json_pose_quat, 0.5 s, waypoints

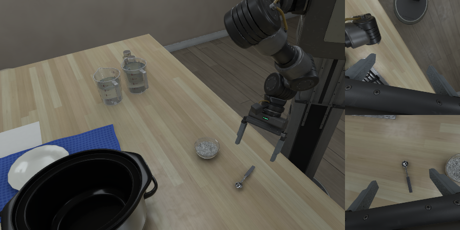R 444 -261 137, 48 -19 -86, -37 -93 0, 110. L 384 -45 543, 0 0 -100, 0 100 0, 110. Camera 1085 -293 797, -72 -27 -65, -31 95 -5
{"right": {"position": [0.444, -0.261, 0.137], "rotation": [0.050, 0.946, -0.184, 0.263], "gripper": 0.110}, "left": {"position": [0.384, -0.045, 0.543], "rotation": [0.000, 0.000, 1.000, 0.000], "gripper": 0.110}}

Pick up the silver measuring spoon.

{"right": {"position": [0.439, -0.267, 0.091], "rotation": [0.049, 0.947, -0.179, 0.263], "gripper": 0.039}}
